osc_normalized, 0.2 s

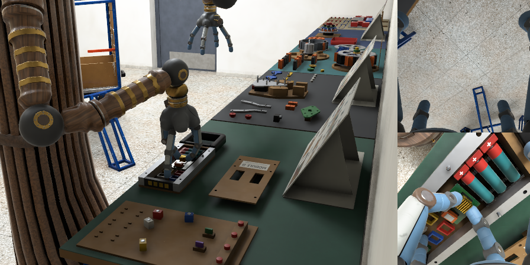R 476 -63 34, 2 11 -99, 100 -5 2, 15, tips 0 -17 178, 116 0 177, 0 18 179, -116 0 177. L 249 868 216, 0 0 -100, 0 -100 0, 195, tips 0 110 179, 110 0 179, 0 -110 179, -110 0 179. Base. Camera 1000 -1324 619, -33 88 -35, 94 35 -1

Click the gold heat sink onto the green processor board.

[-0.005, 0.003, -0.025, 0.029, -0.003, -0.001, 1.00, 0.000, 0.000, 0.000, 0.000, 0.000, 0.000, 0.000, 0.000, 0.000, 0.000, 0.000, 0.000, 0.000, 0.000, 0.000, 0.000, 0.000, 0.000, -1.00, 0.000, 0.000, 0.000, 0.000, 0.000, 0.000, 0.000, 0.000, 0.000, 0.000, 0.000, 0.000, 0.000, 0.000, 0.000]
